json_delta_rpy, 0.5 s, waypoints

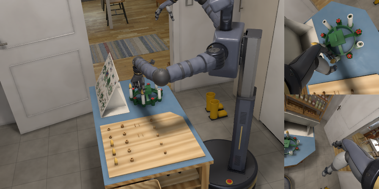R 481 -166 481, 0 0 -100, 100 0 0, 96, tips 15 -12 123, 21 106 124, 4 106 125, -13 107 122, -28 104 102. L 524 224 124, -32 30 -90, -66 62 44, 27, tips 15 -25 125, 24 -68 126, 6 -68 125, -10 -40 66, -21 -39 60. Base. Camera -154 1746 1161, 35 -77 -54, -93 -36 -8

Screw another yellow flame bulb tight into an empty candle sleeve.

{"right": {"position": {"x": -0.2, "y": -0.2, "z": -0.6}}, "left": {"position": {"x": 0.5, "y": 1.8, "z": -0.3}, "rotation": {"roll": 0.0, "pitch": -0.1, "yaw": 64.7}, "thumb": {"thumb_x": 0.1, "thumb_y": -0.1, "thumb_z": 0.0}, "index": {"index_x": 0.0, "index_y": 0.1, "index_z": 0.0}, "middle": {"middle_x": 0.0, "middle_y": -0.7, "middle_z": 0.6}, "ring": {"ring_x": 0.0, "ring_y": 0.1, "ring_z": -0.9}, "little": {"little_x": 0.5, "little_y": 0.2, "little_z": -0.4}}, "base": {"forward": -0.2, "left": 0.0, "turn_left": 0.0}}
